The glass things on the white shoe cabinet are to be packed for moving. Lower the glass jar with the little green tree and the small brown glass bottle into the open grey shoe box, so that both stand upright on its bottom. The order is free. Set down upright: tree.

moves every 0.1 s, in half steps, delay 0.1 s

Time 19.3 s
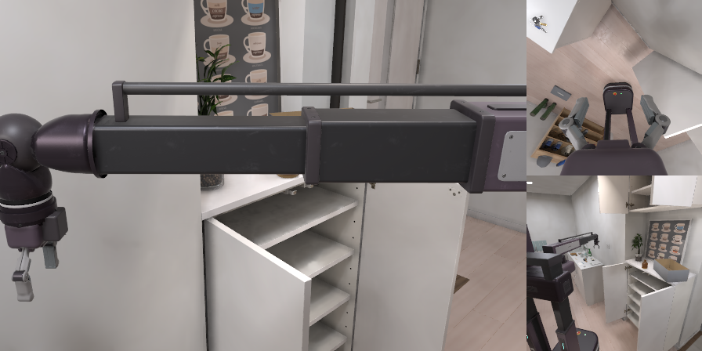C520 R425594395500600500501500600070e450545395

hold
R506500529500504504500
R515500572501510512497
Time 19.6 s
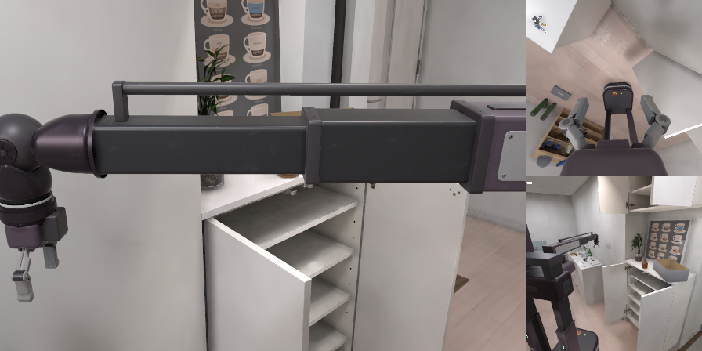C520 R425594396500600500501500600070e450545395

R524498602500512518500
R527496606501514520500
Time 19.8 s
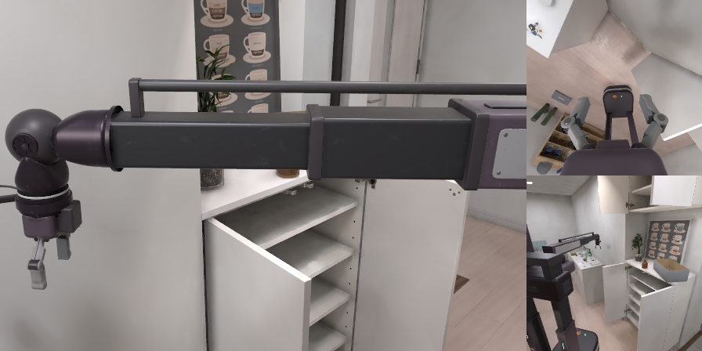C520 R427594406494600500505500600067e454545402

R529496604502514518500
R532494603504514519497
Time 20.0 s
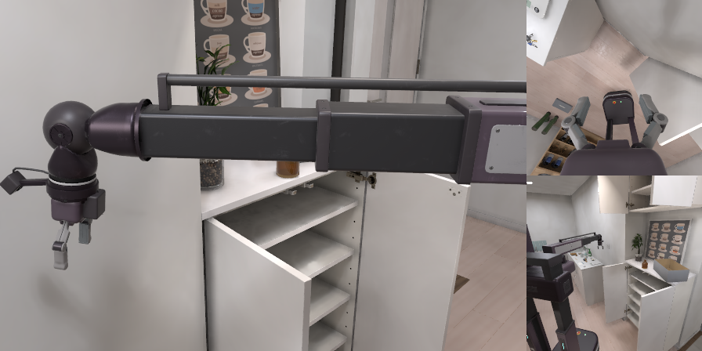C520 R431594417487599501511500599067e460545412

R533494605504514519500
R536492603504514519500
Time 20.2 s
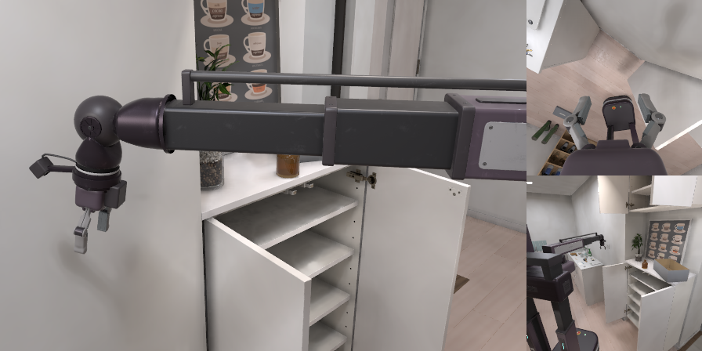C520 R434593429480598503516500599064e467545421

R536492601504514519500
R538490601504514517500
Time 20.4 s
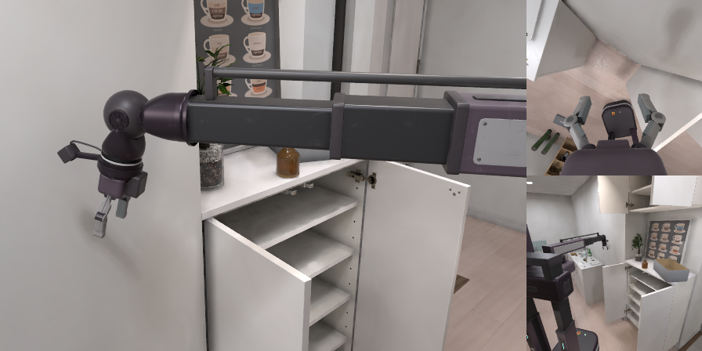C520 R438592440473596505521500598064e474545430

R540490600506514517500
R544490598506514517497
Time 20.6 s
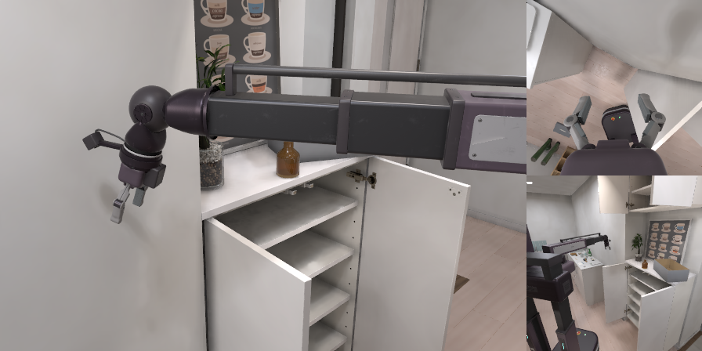C520 R443591451468594508526500597064e481545438

R546488596506514517500
R546488598506516517496
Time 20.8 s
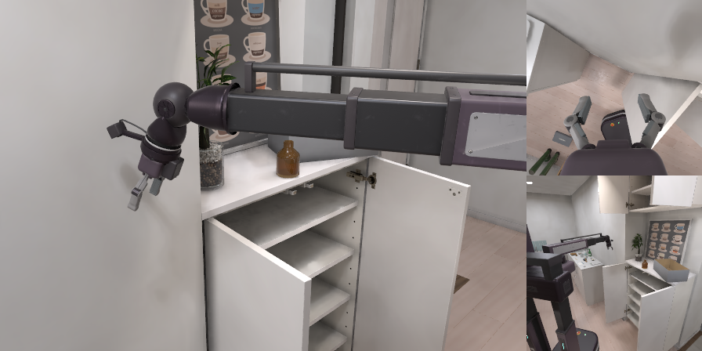C520 R448590462462592512531500595062e488545446

R548488599506516515500
R550486597506514515500
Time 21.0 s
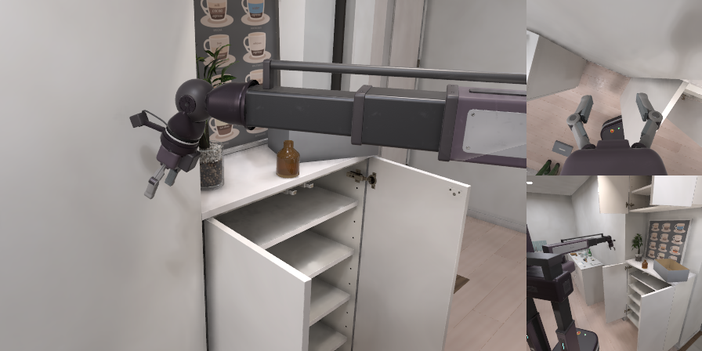C520 R453589473458589516537500593060e495545454

R553486593508514515500
R555484592508516515500
